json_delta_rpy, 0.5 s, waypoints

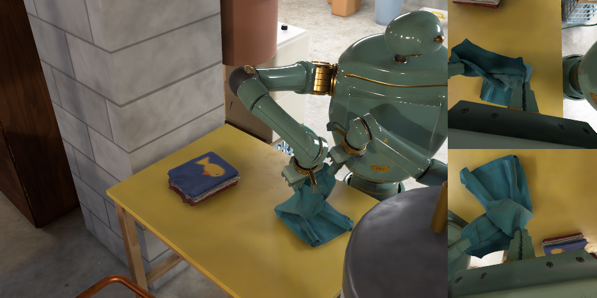R 426 -247 170, -35 -19 -92, 69 -71 -11, 3. L 327 -150 170, -17 -36 -92, -76 65 -11, 4. Base. Camera 1549 -100 1098, -78 -26 -58, -29 96 -3

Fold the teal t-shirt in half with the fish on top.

{"right": {"position": {"x": 19.7, "y": 20.7, "z": -23.5}, "rotation": {"roll": -6.7, "pitch": 5.8, "yaw": -0.4}, "grip": 0.04}, "left": {"position": {"x": 19.2, "y": 21.1, "z": -23.8}, "rotation": {"roll": -6.6, "pitch": 6.0, "yaw": 0.0}, "grip": 0.04}, "base": {"forward": 0.6, "left": -0.3, "turn_left": 0.0}}
